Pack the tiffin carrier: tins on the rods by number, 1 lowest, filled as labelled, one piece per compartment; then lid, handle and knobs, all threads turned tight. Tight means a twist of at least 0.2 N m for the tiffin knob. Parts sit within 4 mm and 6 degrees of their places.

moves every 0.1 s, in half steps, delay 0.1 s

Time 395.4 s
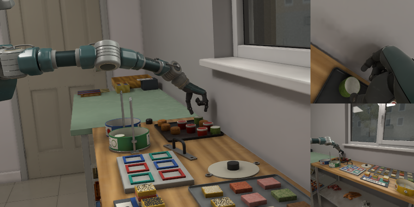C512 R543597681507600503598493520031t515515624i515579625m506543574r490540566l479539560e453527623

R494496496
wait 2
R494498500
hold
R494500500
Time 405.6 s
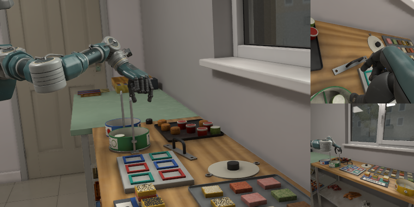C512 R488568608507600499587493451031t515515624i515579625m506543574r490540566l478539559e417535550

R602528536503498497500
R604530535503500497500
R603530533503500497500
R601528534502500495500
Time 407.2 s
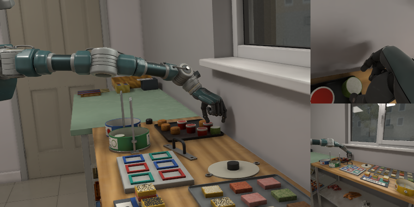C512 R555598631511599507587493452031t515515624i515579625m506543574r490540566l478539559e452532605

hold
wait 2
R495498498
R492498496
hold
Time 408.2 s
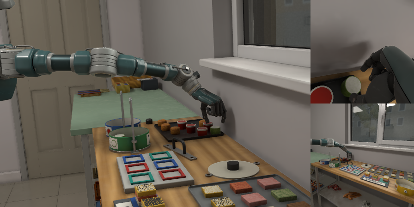C512 R554599631511599506587493452030t515515624i515578625m506543574r490540566l478539559e452533605

R495532504t500505500i500495500m500500498r500501498l501500499
R496528499t500501500i500499500m500501500r499500500l501500500
R496516499t500504500i500496500m500500499r500500499l500500499
Rt500500501i499500500m500500501r500500501l500500501
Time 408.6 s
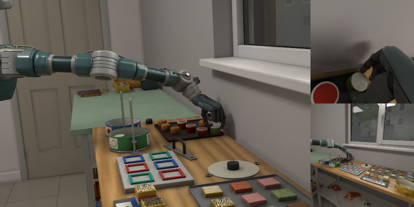C512 R554605631511599507587493452026t515519624i515575625m506544573r490540565l479539559e452535607

Rt500499500i499500500r500500501
Rt500501500i500497500
Rt500506500i501494500
Rt500505500
R494498500t500501500i500497500
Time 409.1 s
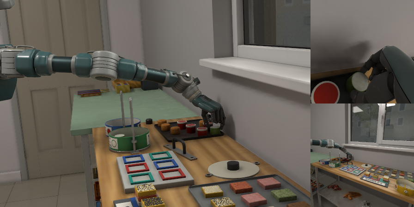C512 R554605631512599507587493452021t515521625i515571626m507543574r490540566l479539560e452536607

Rt500504499i500495499m500500499r500500499l500500499
Rm500500497r500500497l500500498
Rt500506499i500494499l500500497
Rm500500497r500500497
Ri501495499m500500497r500501498l501501498
Rr500501498
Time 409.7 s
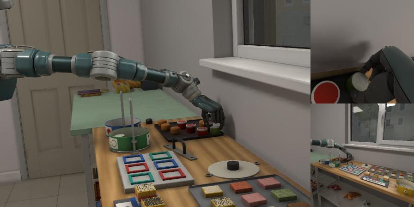C512 R554605632512599507587493452020t515522624i515570626m507543571r490540563l478539557e452536607

Rl500501499
R496494499
R496478499
R493458498
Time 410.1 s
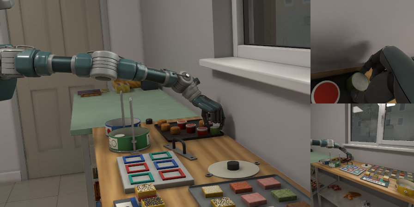C512 R554604632511599507587493452019t515523624i515569625m507543569r490541561l478540555e452535606

R480432497
R462416494
R435422489
R410440485
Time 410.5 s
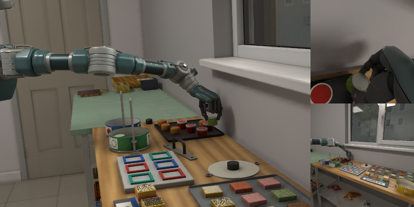C512 R551592631512599507587493452019t515523624i515569625m507543569r490541561l478540555e451530598

R394456483501498502500
R390462484
R390464484
R391466486498498501500
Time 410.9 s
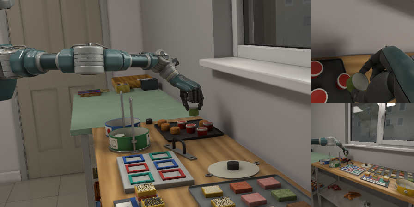C512 R531582627512599507588493452018t515523624i515569625m507543569r490541561l478540555e442528578

R390466484
R390466484
R390466484501498502500e450518448
R390466484e448524449
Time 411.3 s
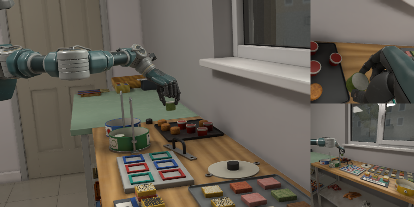C512 R509575624512599507588492453018t515523624i515569625m507543569r490541561l478540555e432529563

R390466484
R392474483499498503500t502504499l501500499
R401506484
R417542487
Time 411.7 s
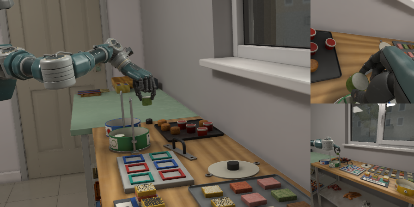C512 R484568620512599507589492454018t516523624i515569625m507543569r490541561l479541555e420534552

R449574493e469510479
R478588499
R496574501
R498550501501498502500t499504499
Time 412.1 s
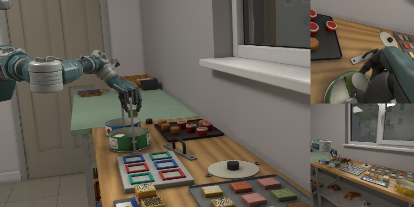C512 R475581618512599506589492455018t517523624i515569625m507543569r490541561l479540555e416535549

R496524501
hold
hold
hold
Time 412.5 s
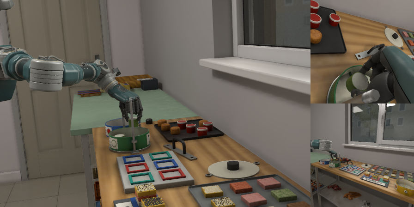C512 R475588618511599507589493455018t516523624i515569625m507543569r490541561l479540555e416535549

hold
hold
R501500502
hold
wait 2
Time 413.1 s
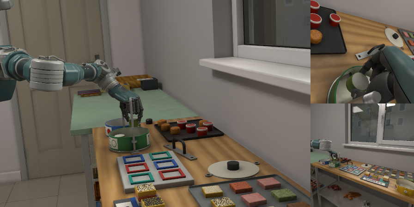C512 R475588618511599507589493455018t516523624i515569625m507543569r490541561l479540555e416535549

R498514501
R499530503499502498500
R499542503
R499546503
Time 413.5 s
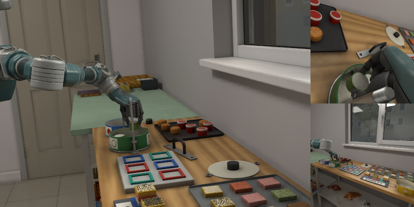C512 R476594619512599506589493455018t516523624i515569625m507543569r490541561l479540555e418534550

R498544501
R496536501
R496526501
R498518501t500503500i500497500
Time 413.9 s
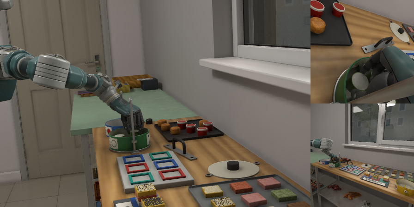C512 R476601619512599506589493455018t516523624i515569625m507543569r490541561l479540555e420533552

Rt500501500i500499500
Rt500499500i500501500
Rt500499500
Rt500498500i500502500
Rt500497500i500503500
Rt500497500i500503500
Ri500503500m500500501r500500501l500500501
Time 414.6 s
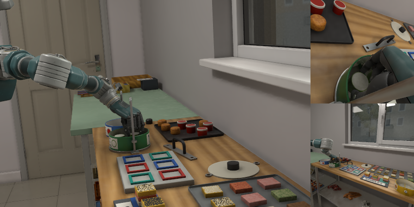C512 R476603619512599506589492454023t515520624i515572625m507543569r490541561l479540555e420533552

Rm500500503r500500502l500499502
Ri500502500m500500504l500498503
Rt500499500m500500504r500500502l500499503
Rr500500502
Rr500500502l500500502
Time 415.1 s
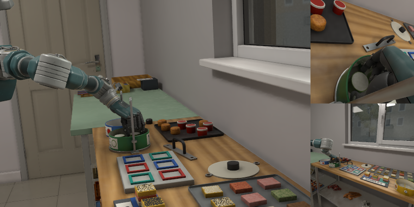C512 R476603619512599506589492454026t515518624i515576625m507543573r490541563l479539558e420533552

Rr500500502
hold
R498496501m500500501
R498480501e489510493
R498460501
R498430501
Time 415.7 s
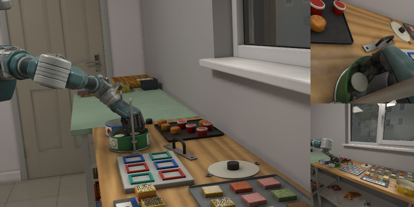C512 R476601619512599506589492455026t515518624i515576625m507543574r490541566l478539560e420533552

R498408501
R497392499
R497388497
R497388486498500501500e492514496
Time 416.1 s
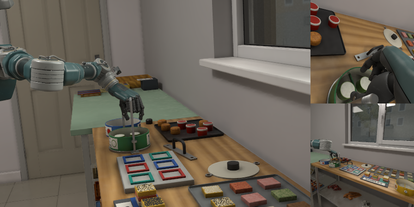C512 R476584619512599507589493454027t515518624i515576625m507543574r490541566l478539560e416535549

R499392473t500502500i500497500e490516495
R499404449497502503500t500508500i500495500e481516490
R497420427496502506500t500510500i500495500
R494446406496502506500t500504500i500495500
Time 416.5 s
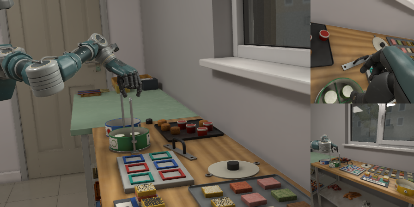C512 R475561613511599506589493454023t515520624i515573626m507543574r490541566l478539560e414537548

R495468396495502504500t500503500i500495500e430504464
R495490389493504505500t499500500i500498500e423500464
R495502389491504505500t500504499i500496499m500500498r500500498l501500498e429508472
R495510389493504505500t500499500i500499500m499500500r500500501l501500500
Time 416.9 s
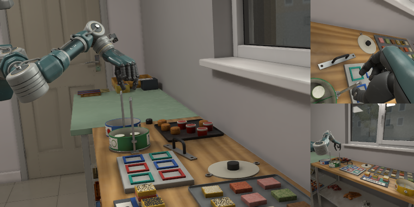C512 R475554591507600502588495453015t515526624i515568626m507543574r490541566l478539560e402539542

R496512389493502505500t500503500i500495499m500500499r500500499l500500499
R495514389494502506500t500500501i500499501m500500501r500500501l500500501
R495512391494504506500t500502500i500498500e450510490
R495512391493504505500t500503499i500497499m500500498r500500498l500501499e457510494
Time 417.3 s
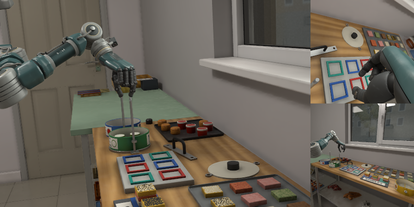C512 R474557564501600497587497451011t515528624i515565625m507543574r490541565l479539559e385542537

R497512391493502505500t500499500i500501500m500501500r500500501l500500501e467514497
R497512391493502505500t500499500e474514499
R497514391493502505500l500500501e478508499
R495518391493504505500e480502499
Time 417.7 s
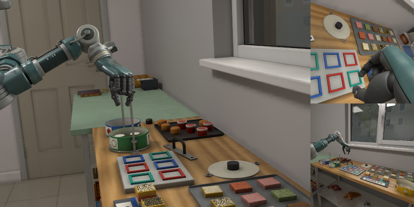C512 R473559540498600493587498450012t515528624i516566626m507544574r490541566l479539560e378544536

R496524393493504505500e487500498
R496536400493502505500e489504500
R497552408493502505500e496508501
R498572422493502505500e497518503
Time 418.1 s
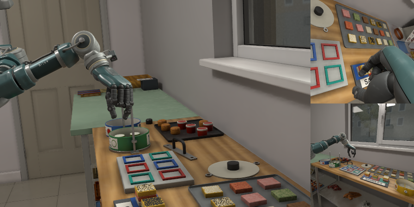C512 R472566517494599489586500448012t515528624i516566626m507544574r490541566l478539560e375545536

R497586439495502504500e498526505
R499594460e493520505
R498592477
R499574490497500499500
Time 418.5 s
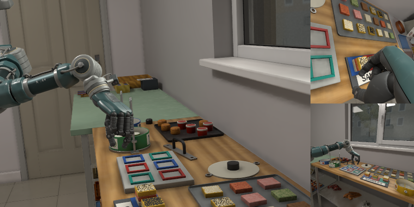C512 R472584505491599487585501447012t515528624i516566626m507544574r490541566l478539560e374549537

R499550498
R499524503
hold
hold
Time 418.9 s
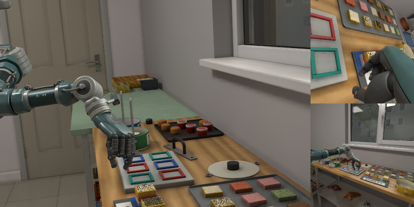C512 R472594503491599486585500447012t515528624i516566626m507544574r490541566l478539560e373552538

hold
hold
hold
R500498506
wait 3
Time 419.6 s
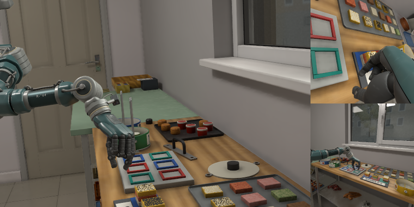C512 R472594504492599486585500447012t515528624i516566626m507544574r490541566l478539560e373552538

B499498500
B498494499
B495488499
B492481499
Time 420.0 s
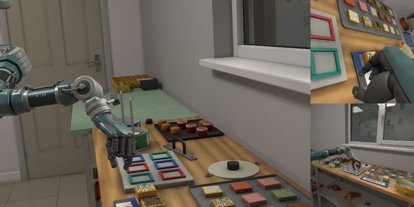C512 R472593503492599486585500447012t515528624i516566626m507544574r490541566l478539560e373552537

R503500501 B488475500
B486469500
B484464499
B483460499
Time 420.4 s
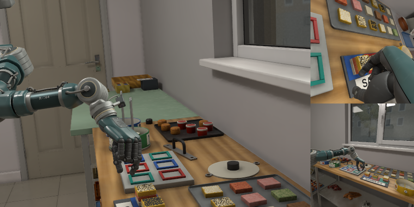C512 R478594491492599486585500447012t515528624i516566626m507544574r490541566l478539560e378552527

B481458499
B480455499
B479453499
B479452499
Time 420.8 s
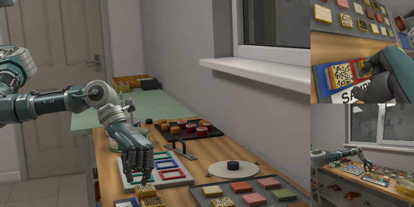C512 R486594473491599486585500447012t515528624i516566626m507544574r490541566l478539560e386552510

B479453499
B480454498
B481456499
B482459499
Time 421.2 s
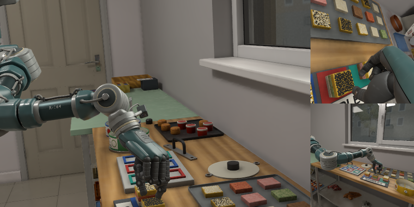C512 R495594453491599486584500446012t515528624i516566626m507544574r490541566l478539560e395552490

B483463499
B485468499
B488473499
B491478500
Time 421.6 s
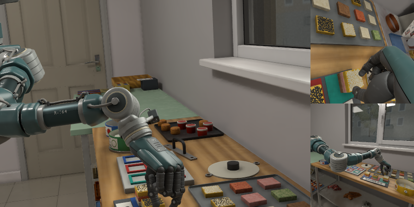C512 R501594437491599486584500446012t515528624i516566626m507544574r490541566l478539560e402552474

B493484500
B496490500
hold
hold
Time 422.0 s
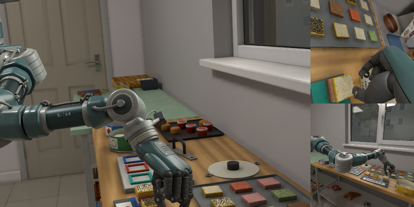C512 R504594431491599486584500446012t515528624i516566626m507544574r490541566l478539560e405552466

hold
hold
hold
hold
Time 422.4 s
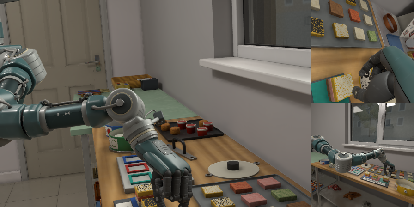C512 R504594431491599486584500446012t515528624i516566626m507544574r490541566l478539560e405552466

hold
hold
R500480500
R499462492
R497456463
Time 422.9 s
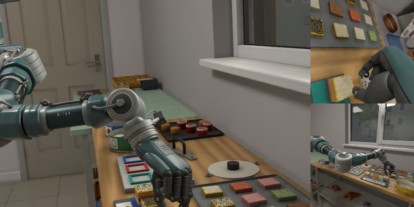C512 R504592431491599486584500446012t515528624i516566626m507544574r490541566l478539560e406551466

R496468429500502500500
R497494403
R498518394498502501500
R497530397
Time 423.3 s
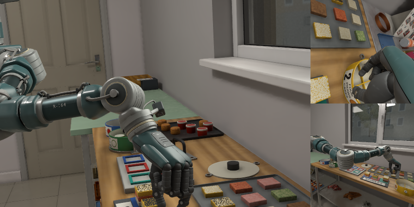C512 R504587415491599487584500445012t515528624i516566626m507544574r490541566l478539560e412547466

R496528406497502499500
R495520427497502499500
R498512452
R499506479
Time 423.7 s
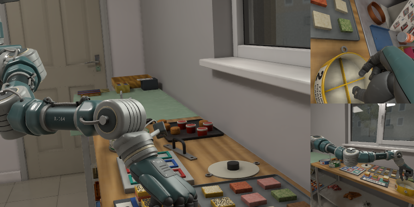C512 R503593398491599487583500444012t515528624i516566626m507544574r490541566l478539560e421546467

hold
hold
hold
hold
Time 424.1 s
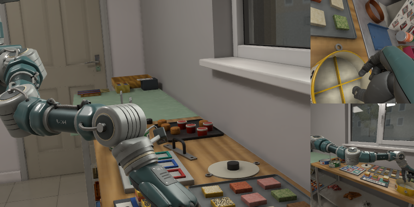C512 R503594395491599486583500444012t515528624i516566626m507544574r490541566l478539560e424546468

hold
R498498507
hold
hold
hold
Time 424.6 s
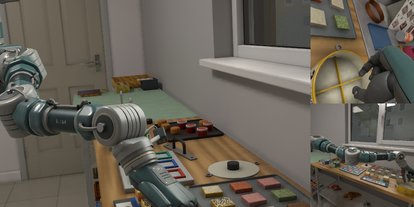C512 R503594395491599486583499444012t515528624i516566626m507544574r490541566l478539560e423546468

R498516507500502500500
R499536509
R499552509500502500500
R499556509
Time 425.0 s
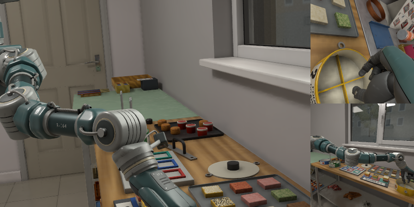C512 R503599395491599486583500444012t515528624i516566626m507544574r490541566l478539560e423549468

R498548507
R498534507
R498522505
R498514505
